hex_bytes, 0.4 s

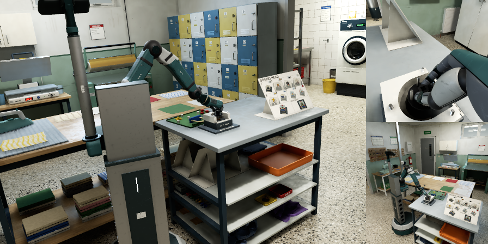R 180 514 1849, 13 78 61, 97 2 -23, 5, tips 16 32 124, 16 61 125, 7 45 63. Base. Camera 624, -2 29 96, 100 8 0

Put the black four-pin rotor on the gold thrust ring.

7F280081D800800800FFF800800800800800800800800800800800800
